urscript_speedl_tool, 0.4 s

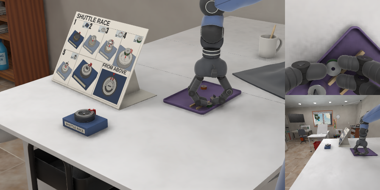R 228 673 1545, 0 100 0, -100 0 4, 14, tips 0 -20 158, 15 16 160, -15 16 160. Base. Camera 685, 0 38 93, 100 1 0

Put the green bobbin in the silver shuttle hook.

speedl(in_tool([-0.001, 0.000, -0.022, 0.00, 0.00, 0.00]), a=5)
rq_move(255)
set_thumb([0.000, 0.000, 0.000])
set_index([0.000, 0.000, 0.000])
set_middle([0.000, 0.000, 0.000])
set_base([0.000, 0.000, 0.000])
